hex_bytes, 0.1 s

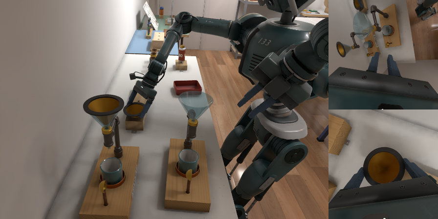R -114 589 943, -44 85 -30, -57 -1 82, 106. L 204 289 483, -44 85 29, 71 52 -47, 24. Base. Camera 669, 2 53 85, 100 -3 0

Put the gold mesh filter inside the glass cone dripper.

8008008008008008001267ED8197F37FB7F380EC77800800800
